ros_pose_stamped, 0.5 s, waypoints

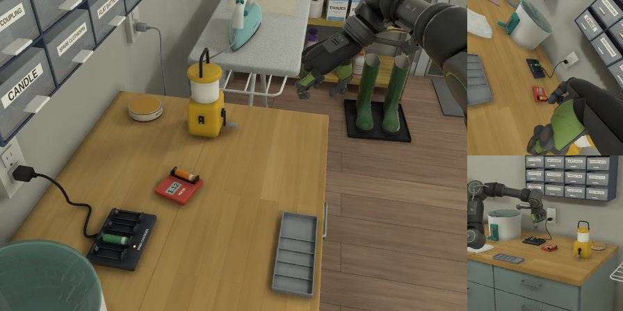R 330 -392 236, 6 -6 -100, 96 26 5, 29, tips 18 19 99, 19 79 97, 6 50 71, -12 46 64, -26 44 58. Camera 543 322 704, -5 -76 -65, -100 6 1
pose: {position: {x: 0.3302, y: -0.3919, z: 0.2361}, orientation: {x: 0.606, y: 0.794, z: -0.003, w: 0.042}}
gripper: {position: 0.0289}
thumb: {thumb_x: 0.0184, thumb_y: 0.0194, thumb_z: 0.0987}
index: {index_x: 0.0195, index_y: 0.0792, index_z: 0.0975}
middle: {middle_x: 0.0062, middle_y: 0.0500, middle_z: 0.0706}
ring: {ring_x: -0.0116, ring_y: 0.0457, ring_z: 0.0643}
little: {little_x: -0.0260, little_y: 0.0438, little_z: 0.0579}

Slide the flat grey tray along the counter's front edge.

pose: {position: {x: 0.3492, y: -0.3241, z: 0.1730}, orientation: {x: 0.457, y: 0.885, z: -0.009, w: 0.094}}
gripper: {position: 0.0255}
thumb: {thumb_x: 0.0181, thumb_y: 0.0187, thumb_z: 0.0980}
index: {index_x: 0.0195, index_y: 0.0770, index_z: 0.0983}
middle: {middle_x: 0.0062, middle_y: 0.0500, middle_z: 0.0716}
ring: {ring_x: -0.0126, ring_y: 0.0466, ring_z: 0.0633}
little: {little_x: -0.0260, little_y: 0.0438, little_z: 0.0589}
